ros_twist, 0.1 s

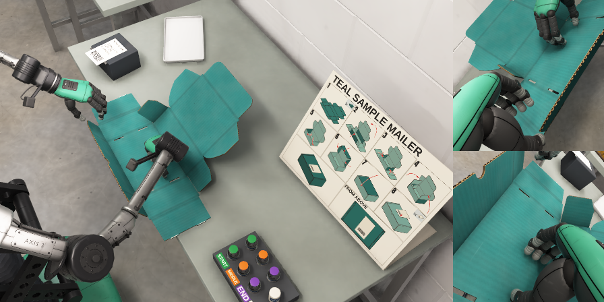R 480 -54 837, 2 0 -100, 2 100 0, 53, tips 15 13 124, 21 81 125, 4 80 125, -12 81 122, -27 83 109. L 375 176 886, 14 -8 -99, -85 49 -17, 41, tips 15 -19 125, 21 -75 125, 4 -75 126, -13 -75 121, -27 -78 109. Base. Camera 245 -849 1947, 30 53 -79, 86 -51 -1

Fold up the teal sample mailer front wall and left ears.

right_twist: {linear: {x: 0.000, y: 0.000, z: 0.000}, angular: {x: 0.00, y: 0.00, z: 0.00}}
right_gripper: {position: 0.038}
right_thumb: {thumb_x: 0.000, thumb_y: 0.000, thumb_z: 0.000}
right_index: {index_x: 0.000, index_y: 0.000, index_z: 0.000}
right_middle: {middle_x: 0.000, middle_y: 0.000, middle_z: 0.000}
right_ring: {ring_x: 0.000, ring_y: 0.000, ring_z: 0.000}
right_little: {little_x: 0.000, little_y: 0.000, little_z: 0.000}
left_twist: {linear: {x: 0.010, y: -0.080, z: -0.102}, angular: {x: 0.02, y: -0.03, z: -0.18}}
left_gripper: {position: 0.041}
left_thumb: {thumb_x: 0.000, thumb_y: 0.000, thumb_z: 0.000}
left_index: {index_x: 0.000, index_y: 0.000, index_z: 0.000}
left_middle: {middle_x: 0.000, middle_y: 0.000, middle_z: 0.000}
left_ring: {ring_x: 0.000, ring_y: 0.000, ring_z: 0.000}
left_little: {little_x: 0.000, little_y: 0.000, little_z: 0.000}
cmd_vel: {linear: {x: 0.000, y: 0.000}, angular: {z: 0.00}}
